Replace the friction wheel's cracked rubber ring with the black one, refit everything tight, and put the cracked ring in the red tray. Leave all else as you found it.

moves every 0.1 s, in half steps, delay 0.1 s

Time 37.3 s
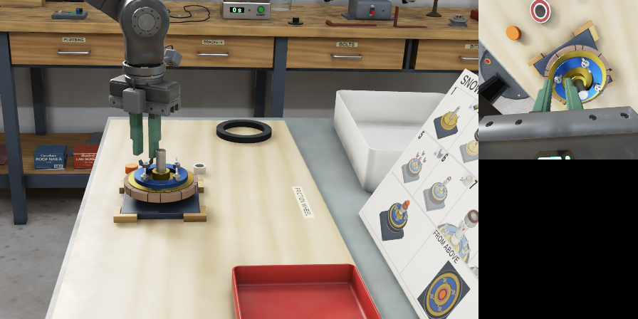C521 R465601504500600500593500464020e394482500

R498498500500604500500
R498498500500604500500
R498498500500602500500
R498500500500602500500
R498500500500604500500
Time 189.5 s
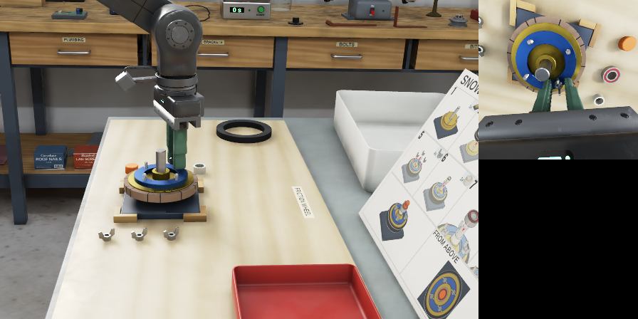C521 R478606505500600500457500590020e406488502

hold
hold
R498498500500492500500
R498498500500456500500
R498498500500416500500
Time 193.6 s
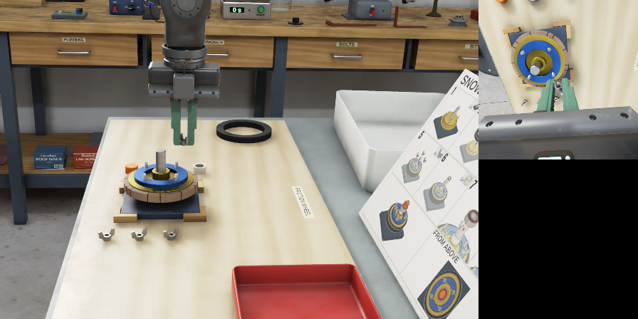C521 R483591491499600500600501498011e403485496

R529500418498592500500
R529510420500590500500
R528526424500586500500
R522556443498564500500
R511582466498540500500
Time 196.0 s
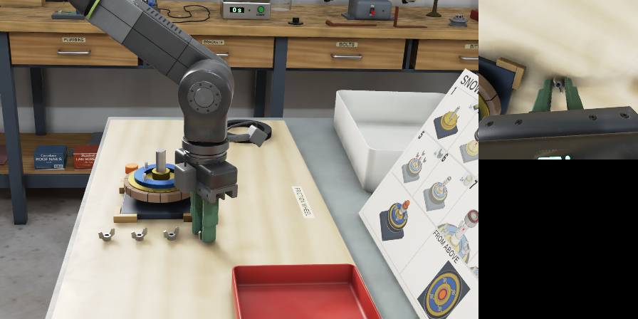C521 R492620467500600500556500417020e425500486

R500470500
R498452500
R495430503
R489412512500506500500
R480406527500512500540
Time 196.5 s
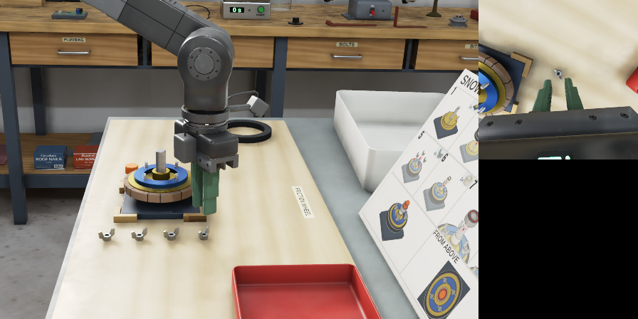C521 R492606467500600500556500417020e419495486

R465426550500522500540
R453454570500532500540
R447478579500536500540
R444492580502538500540
R443502580502538502539
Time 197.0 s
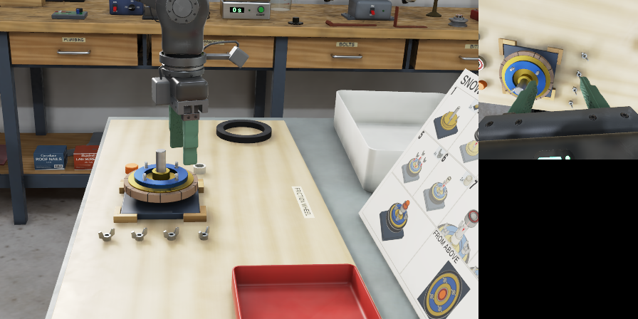C521 R481592484500600500532499405079e403486492

R446508575500534500500
R463530552500524500500
R481546525502512500500
R494536507
R498512500
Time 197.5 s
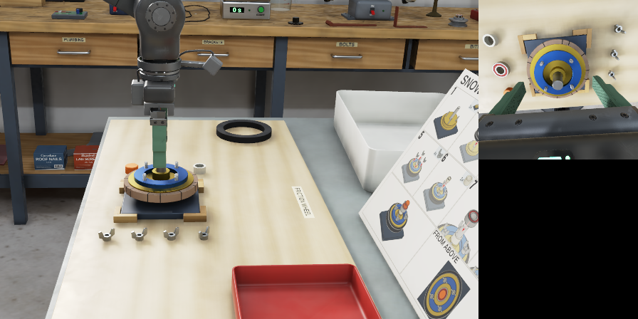C521 R471599498500600500510500401108e398483498

hold
hold
R498516500
R500532500
R500540500
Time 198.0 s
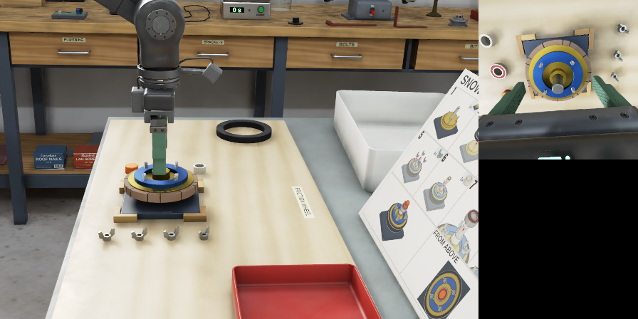C521 R472602497500600500511500401108e400484498

R498536500
R498522500
R498508500
hold
hold
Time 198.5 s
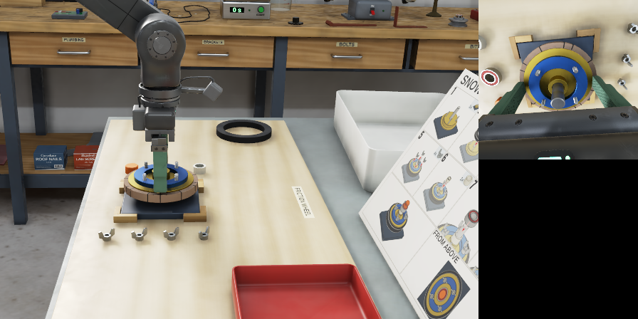C521 R472609498500600500511500401108e404487499

R498498500500500500460
R498498500500500500460
R498498500500500500460
hold
R498498500500500500460
R498498500500500500490
R498498500500500500490
R498498500500500500490
hold
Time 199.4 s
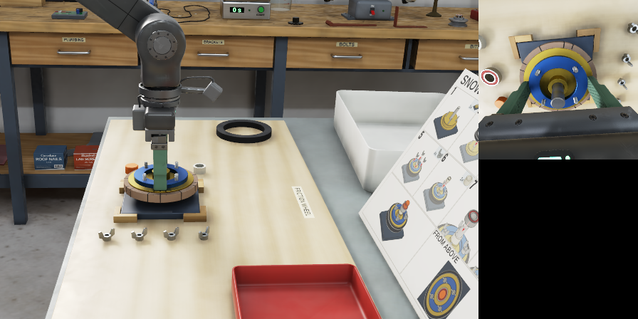C521 R472609498499600500511500401091e404487499

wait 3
R498480500
R498460500
R498452500
R498454500
R498454500
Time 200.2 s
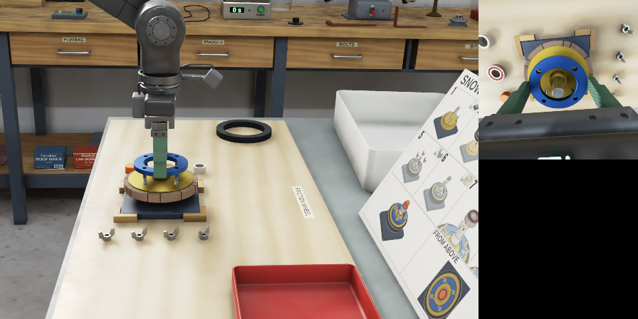C521 R472602498500600500511500401091e400485498

R502456498
R524462493
R548470485
R576484477
R596494473
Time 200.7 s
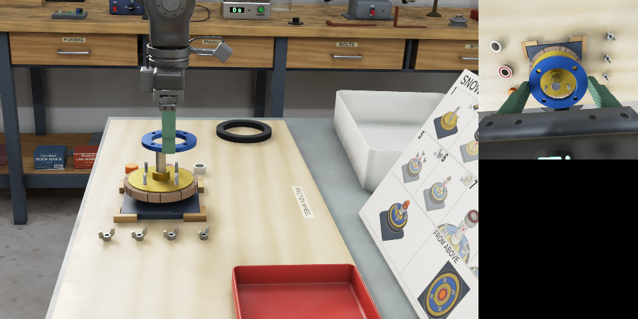C521 R477591496499600500511500401091e399484497

R605500469
R603502468
R600506470
R596518473
R576548479
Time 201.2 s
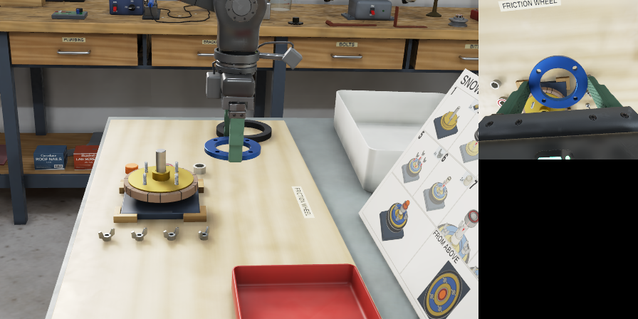C521 R505592488499600500511500401091e420496495

R548580485
R522596492
R504596499
R498576502
R496552501
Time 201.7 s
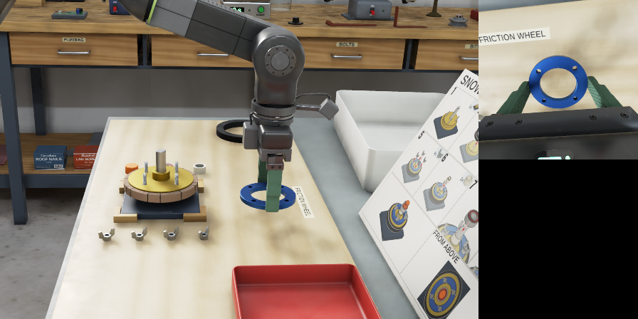C521 R517610484499600500511500401091e436511494

R498526500
R498512500
hold
hold
R498498502500500498517
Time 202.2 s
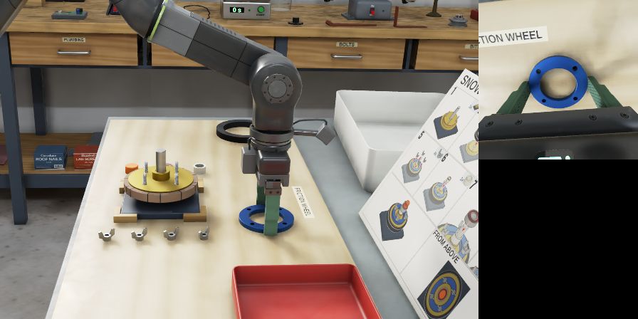C521 R517620484499600500511500401091e438514495

hold
hold
R498500500
hold
hold
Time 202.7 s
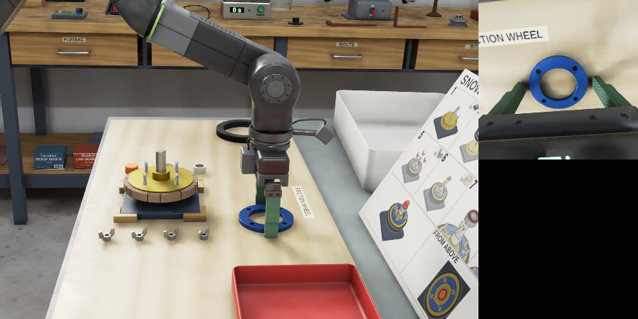C521 R517621484500600500511500401108e438513495

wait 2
R498486500
R498476500
R498474500
R498474502
R498454502
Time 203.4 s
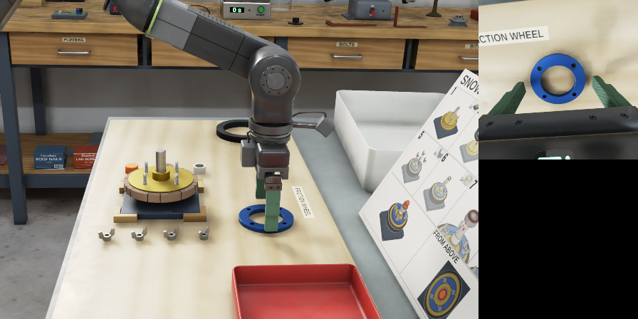C521 R517617484500600500511500401108e437512494

R496428501
R485410503
R467404510500500500460
R437426518500500502460
R411454524500500502460
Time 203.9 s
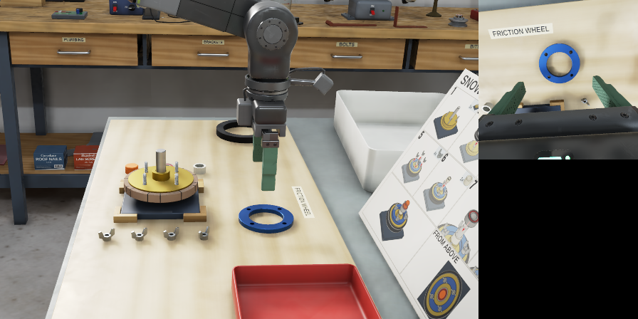C521 R514598485500600500511500401108e428503494

R398478530500500500460
R392492531500500500466
R392498531
R394500529
R409500526
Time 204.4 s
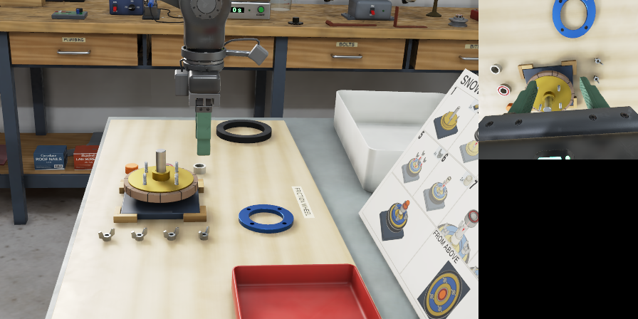C521 R490592492500600500511500401068e406487497

R428498520
R461498510
hold
R498500500
hold
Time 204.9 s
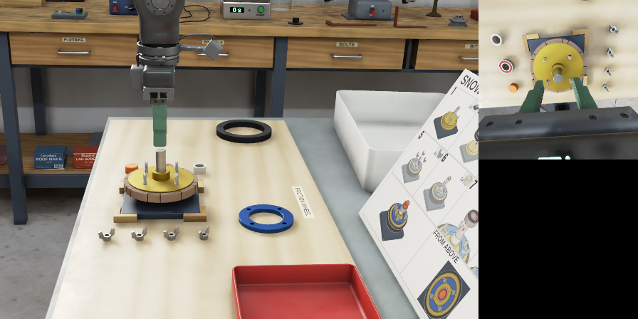C521 R472592498500600500511500401046e394482497

R498502500
R500518500
R500538500500502500500
R498550500
R498552500
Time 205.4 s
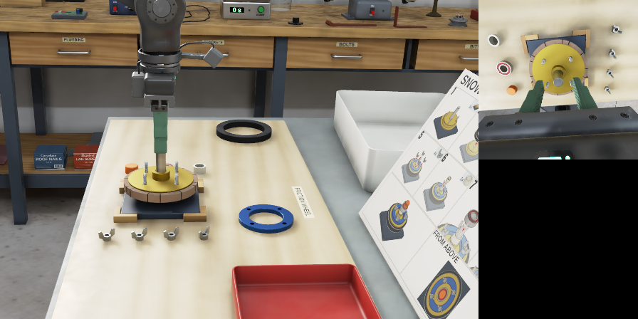C521 R472596498500600500510500401046e397483498

R498548500
R498542500
R498528500
R498512500
hold
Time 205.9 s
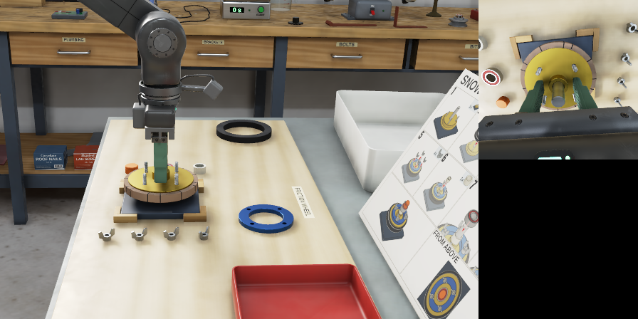C521 R472608498500600500510500400046e404487499

hold
R498498500500500500460
R498498500500500500460
R498498500500500500460
hold
R498498500500500500460
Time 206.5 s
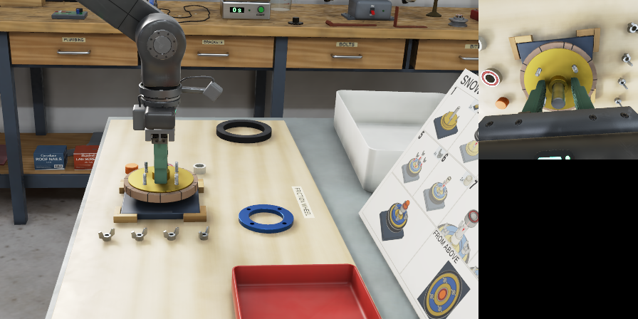C521 R472609498500600500510500400031e404487499

hold
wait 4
R498478500
R498458500
R498448500
R498450500
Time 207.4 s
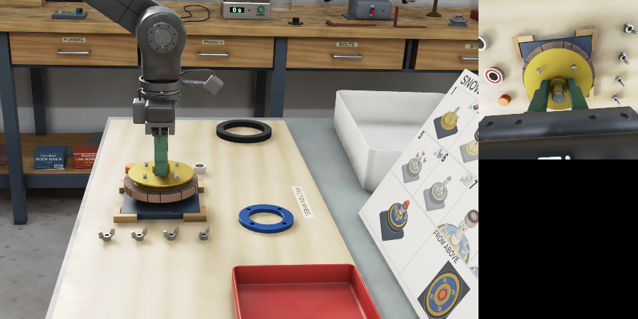C521 R472604498500600500510500400030e402485499

R498450500
R502454500
R522460511
R547470522
R572484535
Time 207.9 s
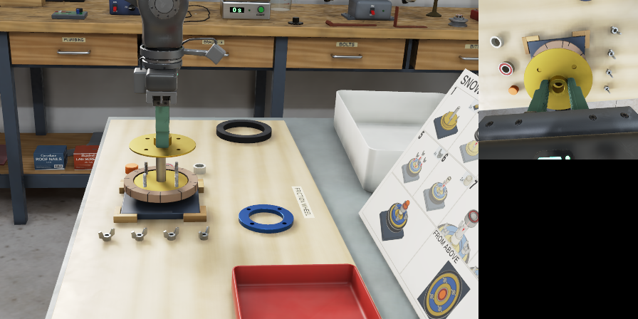C521 R474592498500600500510500400030e397483498

R591492545
R598498549
R597500547
R595504546
R591514543
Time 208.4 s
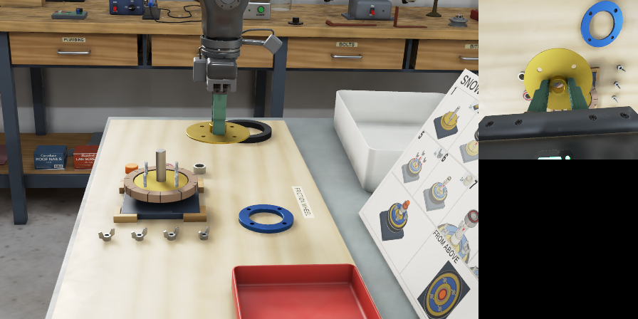C521 R498590510499600500510500400030e414493504

R570546535
R547578522
R522596511
R506596501
R496578497
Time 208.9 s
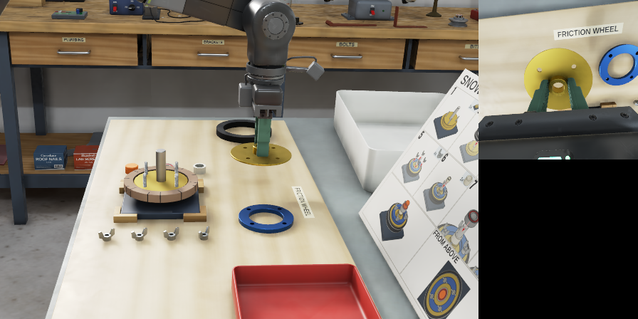C521 R515606518499600500510500400030e431509511

R496552497
R496526499
R496510499
hold
hold
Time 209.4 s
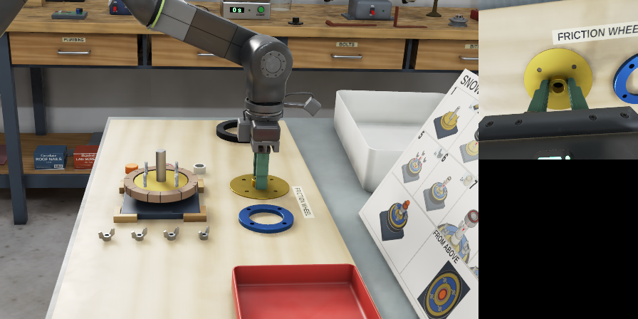C521 R515620518500600500510500400030e435514512

R498500498500500498516
hold
hold
hold
R498498500
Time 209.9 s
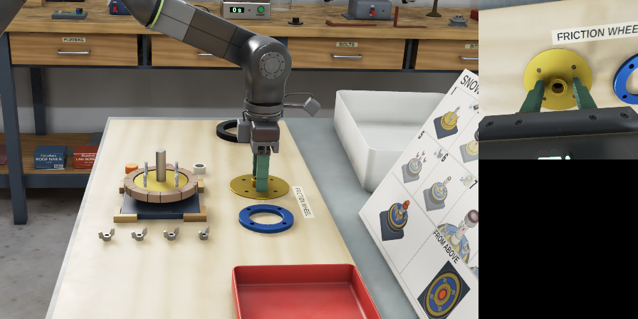C521 R515620518500600500510500400046e435514512

hold
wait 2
R498482500
R498462500
R498442500
R496428497
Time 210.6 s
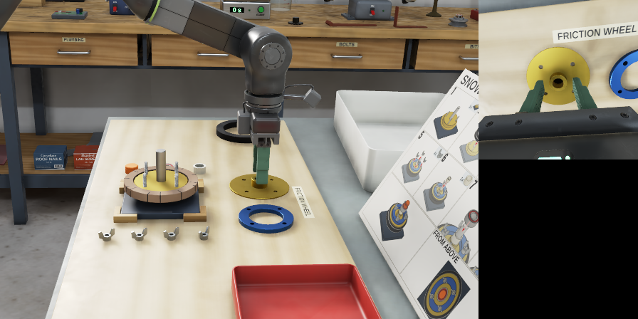C521 R515614518500600500510500400046e434512511

R487412493
R470406488500500502540
R443424478500500502540
R419452467500500500540
R404476460500500500540
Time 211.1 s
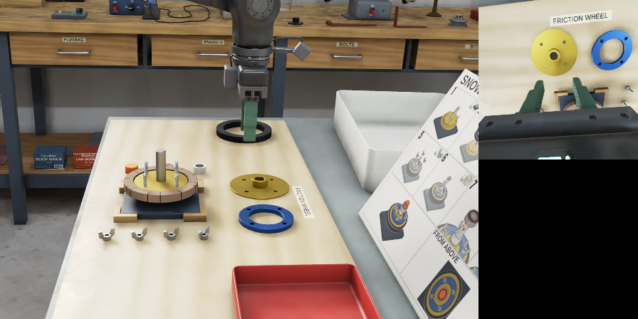C521 R506594515500600500510500400046e423500508

R398490458500500500540
R398498460500500500537
R398500460
R398500458
R400502459
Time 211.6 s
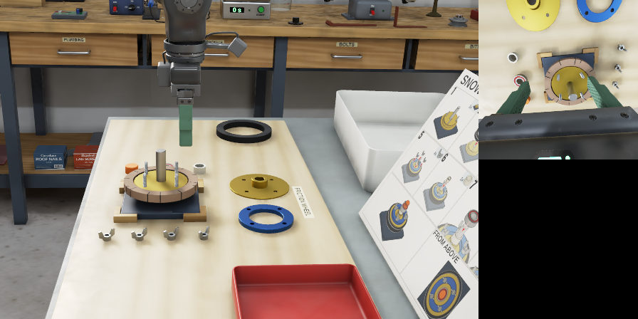C521 R479592504501600500510500400103e402485501

R410518463
R426538470
R458554485
R485556495
R498536500
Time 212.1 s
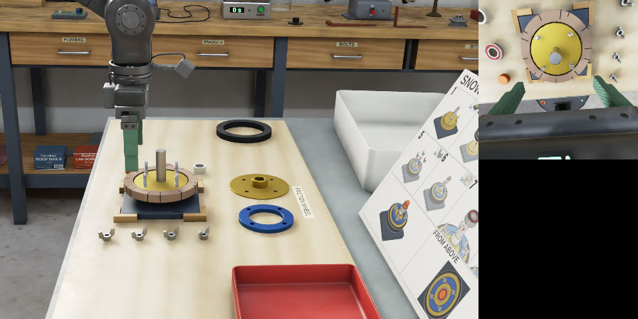C521 R461601496501600500510500400110e390480497

R500512500
hold
hold
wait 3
R500498500
hold
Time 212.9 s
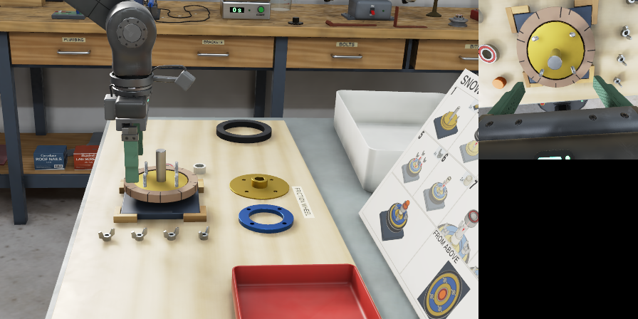C521 R461604496500600500510500400110e394482497

hold
hold
R498518500
R498538500
R498542500
R498534500
